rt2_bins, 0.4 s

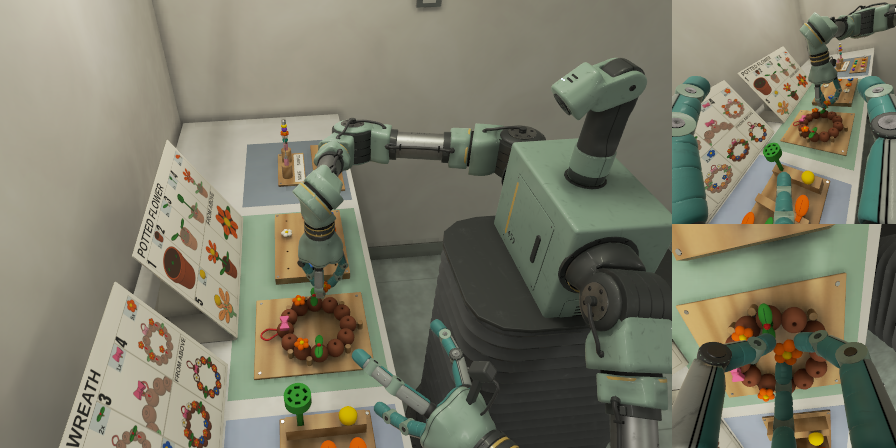R 488 -64 93, 0 -1 -100, -77 64 0, 23, tips 0 -18 146, 17 10 146, -18 10 146. L 407 291 294, 52 -85 -7, -82 -52 23, 142, tips 0 82 147, 71 -41 147, -71 -41 147. Base. Camera 515 683 871, -6 -77 -63, -100 9 -1

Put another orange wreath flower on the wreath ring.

0 121 184 128 127 128 74 241 128 128 128 128 128 128 128 128 128 128 128 128 128 128 128 0 128 128 128 128 128 128 128 128 128 128 128 128
